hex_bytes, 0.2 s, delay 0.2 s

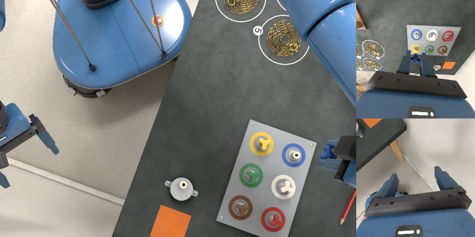R -278 674 -4, 15 85 -50, -78 -21 -59, 94. L 273 618 9, -12 99 7, -47 0 -88, 26. Camera 1608, 1 99 12, 100 -1 0

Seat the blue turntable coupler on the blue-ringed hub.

7E97F682B80080080000080280182E800800800C01
